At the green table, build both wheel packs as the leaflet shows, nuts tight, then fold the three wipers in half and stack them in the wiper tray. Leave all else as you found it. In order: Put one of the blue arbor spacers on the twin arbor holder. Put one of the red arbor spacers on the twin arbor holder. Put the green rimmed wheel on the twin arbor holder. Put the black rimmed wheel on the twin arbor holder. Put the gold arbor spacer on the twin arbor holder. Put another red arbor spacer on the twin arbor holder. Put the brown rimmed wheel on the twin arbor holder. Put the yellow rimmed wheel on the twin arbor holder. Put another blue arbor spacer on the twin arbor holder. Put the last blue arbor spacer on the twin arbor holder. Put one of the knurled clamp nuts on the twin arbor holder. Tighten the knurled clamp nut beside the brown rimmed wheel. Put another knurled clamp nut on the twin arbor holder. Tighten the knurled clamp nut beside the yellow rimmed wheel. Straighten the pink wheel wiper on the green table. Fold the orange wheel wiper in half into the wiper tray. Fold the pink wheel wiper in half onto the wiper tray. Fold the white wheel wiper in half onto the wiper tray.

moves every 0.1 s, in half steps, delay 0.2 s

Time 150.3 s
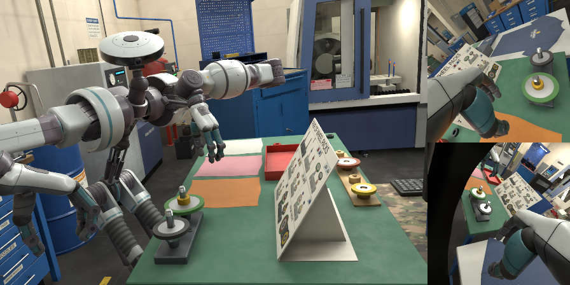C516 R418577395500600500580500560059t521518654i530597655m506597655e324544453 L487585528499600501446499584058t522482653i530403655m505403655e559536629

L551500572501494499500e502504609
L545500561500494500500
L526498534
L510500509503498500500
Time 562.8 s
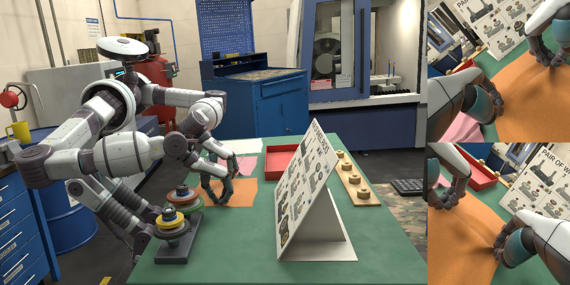C516 R489629527500600500600500498000t522551651i530570653m506568653e351576513 L497627573500600500406500534000t522446650i529428654m506431652e496571697

R500492500 L500492500t501490497i500512496m501501500
R500490500i499494498 L500488500t501490496
R500486500 L500488500t501489496m500502500
R500484500 L500486500i499513496m500502499
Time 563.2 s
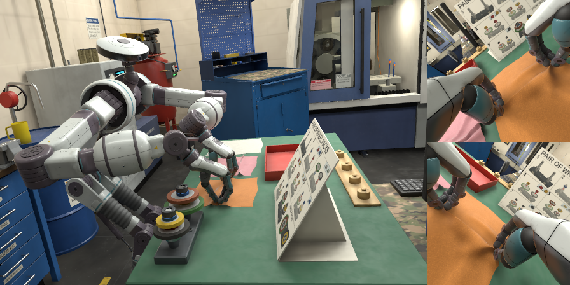C516 R490627528500600500600500498000t522551651i530570653m506568653e351576513 L497626573500600500406500534000t522446651i530429654m506432653e496571697

R500484500 L500484500
R500482500 L500480500t501488496m500502499
R500478500 L500478500
R501476499 L500476500i500513495e503482500
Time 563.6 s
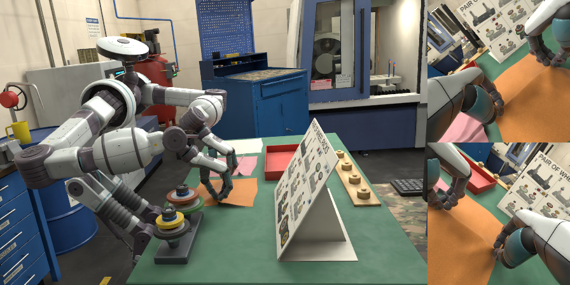C516 R489624528500600500600500498000t522551651i529570653m506568653e351576513 L497623573500600500406500534000t522447651i529430655m506433652e496569697

R501476499 L500476500t501487495m500502499
R500478500 L500476500
R500480500 L500480500
R500484500 L501486499
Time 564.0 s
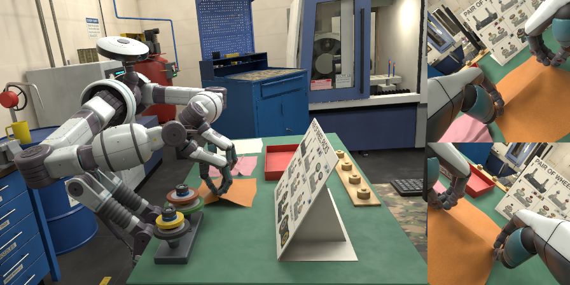C516 R490619527500600500600500498000t522551651i529570653m506568653e351576512 L497618574500600500406500534000t522446651i530430655m506433652e497566697

L501492499
L500498500
hold
hold
